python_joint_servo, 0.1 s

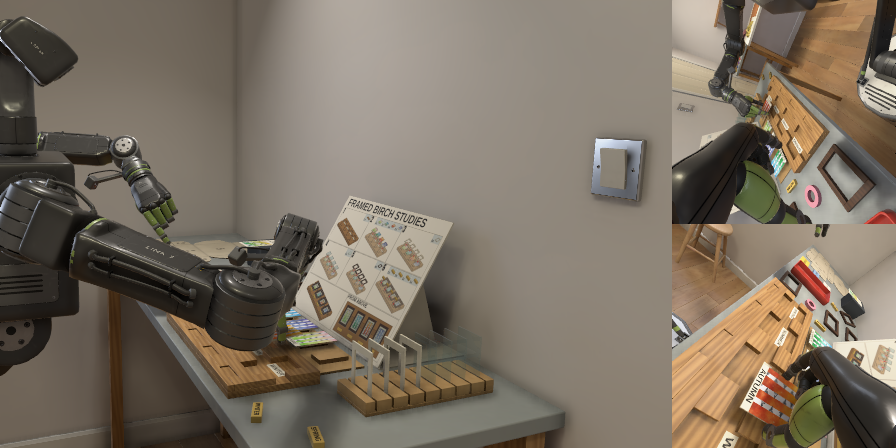R joints 67 40 -69 104 91 -68 -35, 441 -72 56, 7 -2 -100, -1 100 -2, 40, tips 15 9 124, 15 84 126, 6 44 69, -10 41 61, -21 40 55. L joints 56 109 -52 126 136 -58 -94, 318 334 171, 44 -3 -90, 8 100 1, 64, tips 15 7 124, 15 -100 125, 6 -44 75, -10 -40 66, -22 -39 59. Torso joints 344. Base. Camera 19 -1223 461, 42 89 -16, 91 -42 3
right.servo_j([1.171, 0.705, -1.197, 1.811, 1.587, -1.181, -0.615])
right.gripper.move(0.040)
right.move_thumb(0.015, 0.009, 0.124)
right.move_index(0.015, 0.084, 0.126)
right.move_middle(0.006, 0.044, 0.069)
right.move_ring(-0.010, 0.041, 0.061)
right.move_little(-0.021, 0.040, 0.055)
left.servo_j([0.975, 1.907, -0.912, 2.201, 2.369, -1.018, -1.634])
left.gripper.move(0.064)
left.move_thumb(0.015, 0.007, 0.124)
left.move_index(0.015, -0.100, 0.125)
left.move_middle(0.006, -0.044, 0.075)
left.move_ring(-0.010, -0.040, 0.066)
left.move_little(-0.022, -0.039, 0.059)
torso.move(0.344)
base.move(0.000, 0.000, 0.000)

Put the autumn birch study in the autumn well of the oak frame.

right.servo_j([1.153, 0.700, -1.218, 1.899, 1.523, -1.159, -0.517])
right.gripper.move(0.026)
right.move_thumb(0.015, 0.012, 0.124)
right.move_index(0.015, 0.080, 0.126)
left.gripper.move(0.063)
left.move_ring(-0.010, -0.040, 0.067)
left.move_little(-0.021, -0.039, 0.059)
